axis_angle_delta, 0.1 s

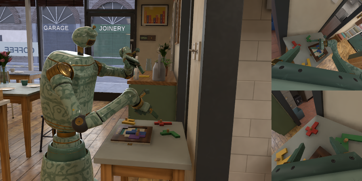R 586 -66 91, 43 66 -62, 84 -55 0, 85. L 447 125 338, 55 -67 -50, -59 -73 34, 110. Base. Camera 835 -1454 466, -23 96 -16, 97 24 2

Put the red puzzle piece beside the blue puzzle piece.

right position: 1.8 5.3 -0.2; rotation: 0.10 -0.03 0.99 6.5
left position: 0.0 0.0 0.0; rotation: -0.52 -0.33 -0.79 0.1
base: 0.0 0.0 0.0
